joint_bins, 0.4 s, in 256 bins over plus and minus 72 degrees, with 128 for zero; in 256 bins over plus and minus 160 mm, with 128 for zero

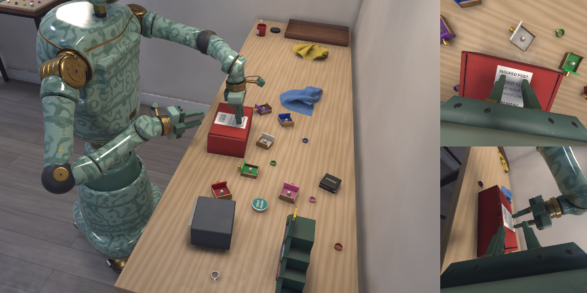R joints 33 54 -53 135 6 -26 -27, 453 -71 124, 66 74 -12, 16 2 99, 36. L joints 89 5 -74 70 106 -118 104, 585 7 101, 17 1 -99, 7 -100 1, 34. Torso joints 290. Base. Camera 765 -1054 854, -17 75 -64, 96 26 4

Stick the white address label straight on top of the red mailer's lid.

127 151 139 133 132 143 134 139 126 133 124 145 131 127 140 79 128 128 128 128
